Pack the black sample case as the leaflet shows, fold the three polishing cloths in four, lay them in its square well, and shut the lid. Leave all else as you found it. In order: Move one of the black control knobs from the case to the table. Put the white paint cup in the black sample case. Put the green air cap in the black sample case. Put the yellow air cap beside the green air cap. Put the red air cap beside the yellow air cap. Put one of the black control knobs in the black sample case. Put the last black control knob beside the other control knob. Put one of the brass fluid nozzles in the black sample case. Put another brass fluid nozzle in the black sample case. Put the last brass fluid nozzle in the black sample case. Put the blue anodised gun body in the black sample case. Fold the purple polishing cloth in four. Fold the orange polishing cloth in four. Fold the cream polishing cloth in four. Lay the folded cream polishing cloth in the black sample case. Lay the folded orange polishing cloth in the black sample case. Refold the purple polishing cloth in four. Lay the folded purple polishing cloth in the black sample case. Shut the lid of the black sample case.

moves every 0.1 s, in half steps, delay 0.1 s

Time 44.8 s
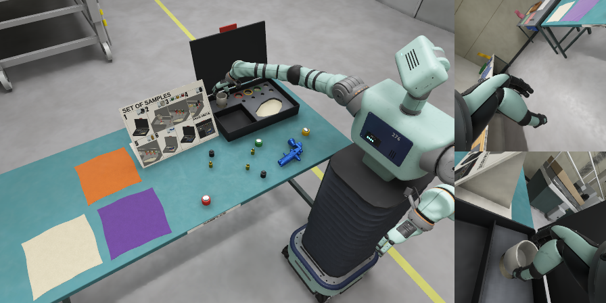C548 R490771592499600500400499510051t512505604i518569605m503569605e580717565 L616718353500600500585500552050t513492605i518429605m504429605e702679330

hold
R503500501
R503506503
R505506503
R505506503t501515499
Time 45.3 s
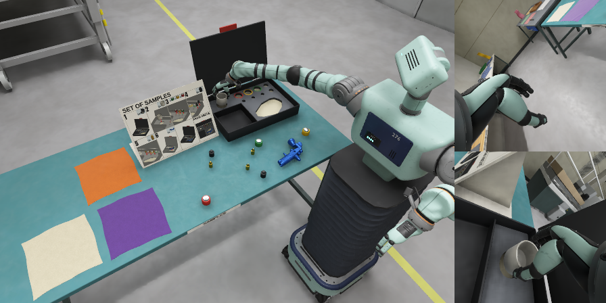C548 R490772592499600500400499510051t512505604i517569605m503569605e580718565 L616718353500600500585500552050t513492605i518429605m504429605e702679330

R503506503
R503506501
R502506499
R502506499
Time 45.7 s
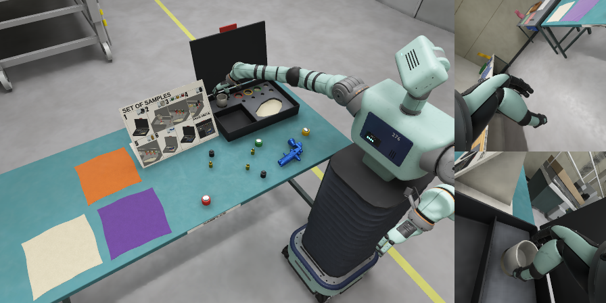C548 R490774593499600500400499510051t512505604i517569605m503569605e579719564 L616718353500600500585500552050t513492605i518429605m504429605e702679330

R504506499
R504508499
R502508499
R502506499
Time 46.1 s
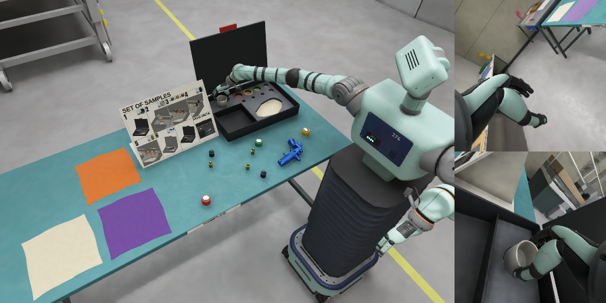C548 R490777593499600500400500510051t512505604i517569605m503569605e579720563 L616718353500600500585500552050t513492605i518429605m504429605e702679330

R502506499t502515499
R502506499
hold
hold
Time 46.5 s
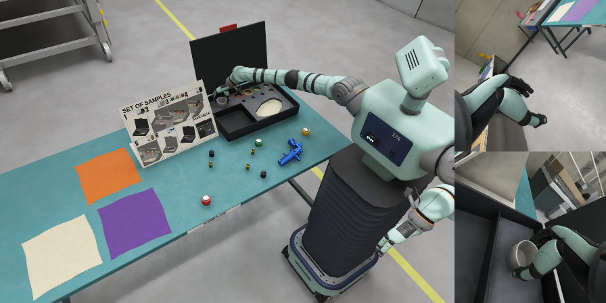C548 R490779593499600500400499510051t513505604i517569605m503569605e578721562 L616718353500600500585500552050t513492605i518429605m504429605e702679330

hold
Rt500510500i500493500m500496499
Rt500503500i500498500m500499500
Rt500499500i500501500m500501500
Rt500499500i500501500m500501500
Rt500498500i500502500m500502500
Rt500498500i500502500m500503500
Rt500494500i500508500m500508500
Rt500496500
